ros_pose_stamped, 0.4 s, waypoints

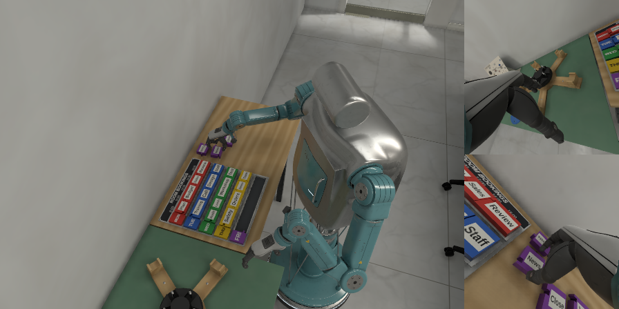R 378 -468 41, 0 0 -100, 86 -50 0, 35, tips 16 13 125, 15 81 126, 6 44 74. L 402 237 227, 0 0 -100, -100 0 0, 96, tips 15 12 123, 21 -106 124, 4 -106 125. Base. Camera 655 804 1450, -18 -64 -75, -96 29 -2
right_pose: {position: {x: 0.3785, y: -0.4677, z: 0.0408}, orientation: {x: 0.867, y: 0.499, z: -0.003, w: 0.001}}
right_gripper: {position: 0.0345}
right_thumb: {thumb_x: 0.0157, thumb_y: 0.0127, thumb_z: 0.1247}
right_index: {index_x: 0.0154, index_y: 0.0806, index_z: 0.1256}
right_middle: {middle_x: 0.0057, middle_y: 0.0438, middle_z: 0.0743}
left_pose: {position: {x: 0.4018, y: 0.2374, z: 0.2271}, orientation: {x: -0.707, y: 0.707, z: 0.000, w: 0.000}}
left_gripper: {position: 0.0960}
left_thumb: {thumb_x: 0.0152, thumb_y: 0.0120, thumb_z: 0.1231}
left_index: {index_x: 0.0212, index_y: -0.1057, index_z: 0.1242}
left_middle: {middle_x: 0.0041, middle_y: -0.1062, middle_z: 0.1253}
base: {forward: 0.0000, left: 0.0000, turn_left: 0.000}

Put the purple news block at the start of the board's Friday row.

right_pose: {position: {x: 0.3791, y: -0.4659, z: 0.0173}, orientation: {x: 0.865, y: 0.502, z: 0.003, w: 0.000}}
right_gripper: {position: 0.0347}
right_thumb: {thumb_x: 0.0156, thumb_y: 0.0123, thumb_z: 0.1247}
right_index: {index_x: 0.0154, index_y: 0.0807, index_z: 0.1256}
right_middle: {middle_x: 0.0057, middle_y: 0.0438, middle_z: 0.0744}
left_pose: {position: {x: 0.4016, y: 0.2375, z: 0.2270}, orientation: {x: -0.707, y: 0.707, z: 0.000, w: 0.000}}
